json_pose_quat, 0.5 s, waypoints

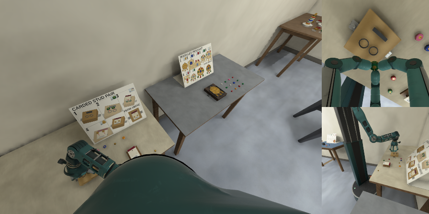R 290 380 74, 0 0 -100, 58 -81 0, 14, tips 0 -18 136, 13 7 136, -12 7 136. Base. Camera 102 -11 852, 58 -10 -81, -17 -99 0
{"arm": {"position": [0.290, 0.380, 0.074], "rotation": [0.001, -0.952, -0.306, -0.002], "gripper": 0.014, "thumb": [0.000, -0.018, 0.136], "index": [0.013, 0.007, 0.136], "middle": [-0.012, 0.007, 0.136]}, "base": [0.000, 0.000, 0.000]}

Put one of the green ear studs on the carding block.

{"arm": {"position": [0.288, 0.382, 0.063], "rotation": [0.003, -0.952, -0.306, 0.002], "gripper": 0.000, "thumb": [0.000, -0.015, 0.134], "index": [0.011, 0.004, 0.134], "middle": [-0.010, 0.004, 0.134]}}
